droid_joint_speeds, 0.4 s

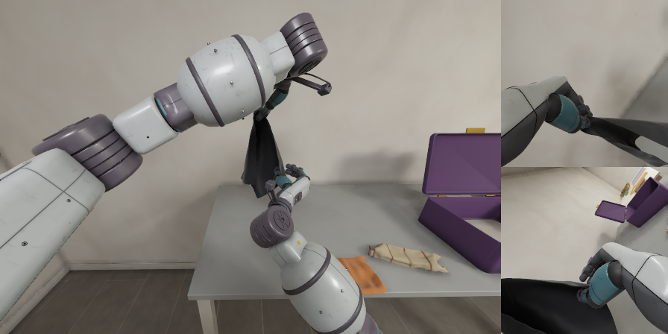R joints 62 17 -36 117 -46 -79 145, 821 -120 1118, 97 20 9, 20 -98 0, 18, tips 21 39 153, 30 77 154, 6 77 155. L joints 127 12 -67 87 30 -105 36, 857 -36 1305, 35 47 -81, -94 17 -30, 0, tips 20 -50 154, 33 -63 155, 6 -62 154. Torso joints 404. Base. Head 0 24. Camera 239 0 1389, 91 0 -41, 0 -100 0

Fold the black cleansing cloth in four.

[-0.04, 0.01, -0.01, 0.08, -0.02, -0.03, -0.02, 0.85, 0.000, 0.000, 0.000, 0.000, 0.000, 0.000, 0.000, 0.000, 0.000, 0.00, 0.00, 0.00, 0.00, 0.00, 0.00, 0.00, 1.00, 0.000, 0.000, 0.000, 0.000, 0.000, 0.000, 0.000, 0.000, 0.000, -0.001, 0.000, 0.000, 0.000, 0.00, 0.00]
